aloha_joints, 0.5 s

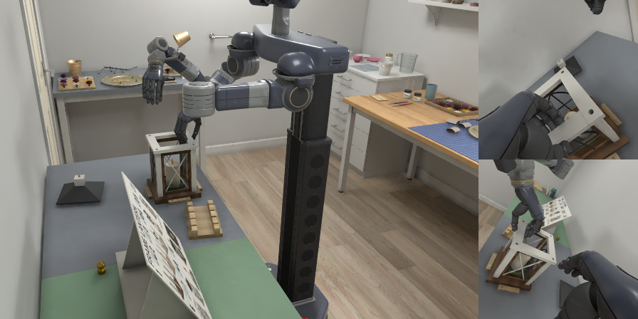R joints 71 60 -47 97 102 -102 -48, 412 -283 1138, 8 20 -98, 33 92 22, 96, tips 15 -10 124, 21 104 125, 4 104 125, -12 104 122, -27 101 104. L joints -2 91 -94 115 54 -101 113, 347 -61 1060, 2 -1 -100, -100 4 -2, 22, tips 15 -30 124, 21 -67 125, 4 -67 125, -12 -66 122, -28 -66 109. Torso joints 660. Base. Camera 700 1359 1647, -33 -85 -42, -94 35 2
[-0.034, 1.589, -1.646, 2.007, 0.940, -1.764, 1.970, 0.23, 0.015, -0.030, 0.124, 0.021, -0.067, 0.125, 0.004, -0.067, 0.125, -0.012, -0.066, 0.122, -0.028, -0.066, 0.109, 1.241, 1.040, -0.827, 1.693, 1.786, -1.780, -0.830, 1.00, 0.015, -0.010, 0.124, 0.021, 0.104, 0.125, 0.004, 0.104, 0.125, -0.012, 0.104, 0.122, -0.027, 0.101, 0.104, 0.660, 0.000, 0.000, 0.000]

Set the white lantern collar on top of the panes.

[-0.034, 1.583, -1.656, 2.010, 0.929, -1.761, 1.977, 0.07, 0.014, -0.055, 0.114, 0.020, -0.052, 0.120, 0.004, -0.059, 0.122, -0.012, -0.060, 0.120, -0.028, -0.066, 0.109, 1.229, 1.040, -0.833, 1.691, 1.765, -1.761, -0.813, 0.99, 0.015, -0.007, 0.124, 0.021, 0.102, 0.125, 0.004, 0.101, 0.125, -0.012, 0.102, 0.122, -0.028, 0.100, 0.105, 0.660, 0.000, 0.000, 0.000]
